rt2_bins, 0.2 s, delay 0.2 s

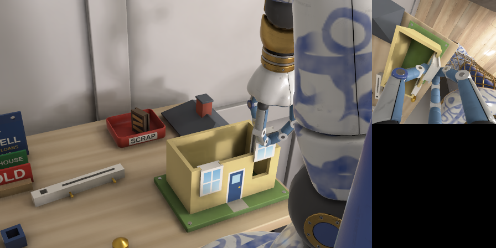R 344 -171 148, 6 -3 -100, -99 14 -6, 10, tips 0 -21 147, 7 7 143, -4 7 144. Camera -135 331 597, 70 -47 -53, -55 -84 2

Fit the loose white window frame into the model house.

0 127 128 115 128 128 128 255 128 128 128 128 128 128 128 128 128
